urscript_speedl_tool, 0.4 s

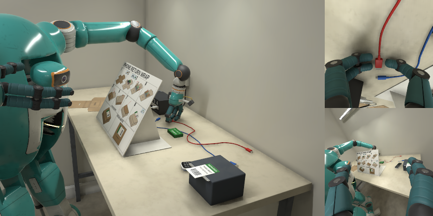R -236 136 549, 54 9 84, 80 27 -54, 126, tips 0 -75 146, 12 74 147, -12 74 147. L 49 494 1257, -17 98 4, -48 -5 -87, 24, tips 0 21 129, 12 -20 130, -12 -20 130. Base. Camera 497, 0 32 95, 100 -1 0

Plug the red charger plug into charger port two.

speedl(in_tool([0.000, 0.000, 0.000, 0.00, 0.00, 0.00]), a=5) # right
rq_move(0) # right
set_thumb([0.000, 0.000, 0.000]) # right
set_index([0.000, 0.000, 0.000]) # right
set_middle([0.000, 0.000, 0.000]) # right
speedl(in_tool([-0.002, -0.004, 0.001, 0.00, 0.00, 0.00]), a=5) # left
rq_move(221) # left
set_thumb([0.000, -0.011, 0.000]) # left
set_index([0.000, 0.011, 0.001]) # left
set_middle([0.000, 0.009, 0.000]) # left
set_base([0.000, 0.000, 0.000])
